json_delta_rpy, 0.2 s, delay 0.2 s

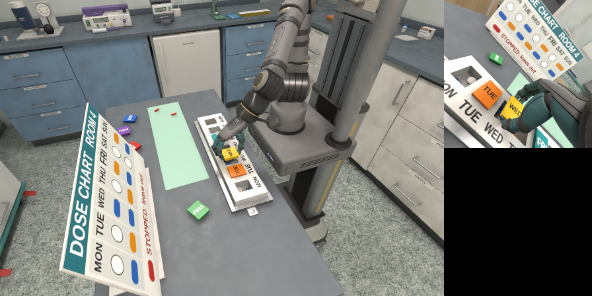R 351 167 60, 2 1 -100, 100 1 2, 41, tips 13 11 105, 18 64 105, 4 65 105. Base. Camera 523 641 536, -22 -71 -67, -95 32 -2

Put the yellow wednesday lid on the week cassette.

{"arm": {"position": {"x": 0.2, "y": 0.6, "z": -5.6}, "rotation": {"roll": 0.1, "pitch": 0.0, "yaw": 0.2}, "grip": 0.32}}
